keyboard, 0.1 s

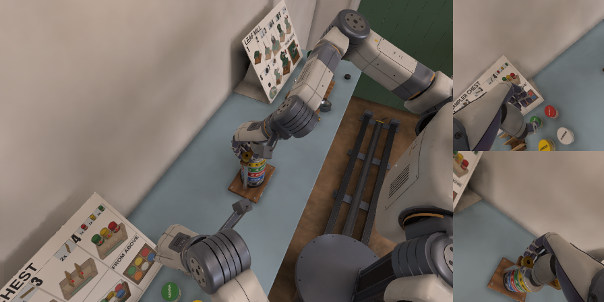R 38 598 442, 0 100 -1, -85 0 53, 19, tips 16 31 124, 21 65 125, 4 66 125, -12 60 121, -28 62 109. L -104 590 177, 0 100 0, 84 0 -54, 41, tips 15 -19 124, 21 -74 125, 4 -75 125, -13 -75 122, -28 -77 110. Base. Camera 1657, -3 79 61, 100 3 0

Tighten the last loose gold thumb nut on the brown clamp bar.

R> w1 e13 x15 thumb 0 -3 1 index 0 3 0 middle -1 2 0 L> x1
